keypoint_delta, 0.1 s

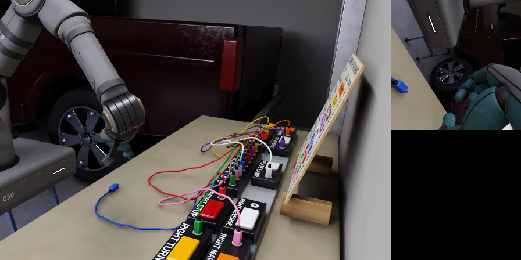R -157 311 788, 29 79 54, -77 -14 62, 12, tips 14 22 90, 15 56 92, 5 37 62. Base. Camera 432, 2 29 96, 100 -6 0

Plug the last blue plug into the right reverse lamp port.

R484533514495482531487488518t500500500i500500500m500500499 B500500500
